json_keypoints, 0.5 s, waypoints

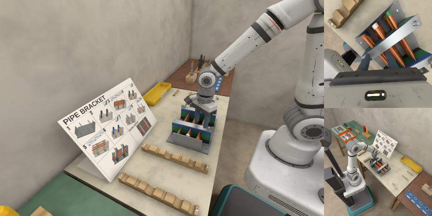R 407 126 112, 0 0 -100, 94 -33 0, 47. Base. Camera 185 661 558, 55 -63 -54, -77 -64 -4
{"arm": {"points": [406.7, 125.5, 232.3, 375.5, 137.0, 112.3, 438.6, 115.1, 112.4]}, "base": [0.0, 0.0, 0.000]}

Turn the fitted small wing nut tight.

{"arm": {"points": [390.7, 97.4, 231.8, 359.4, 105.6, 111.6, 424.0, 90.3, 112.1]}, "base": [-0.1, 0.0, 0.000]}
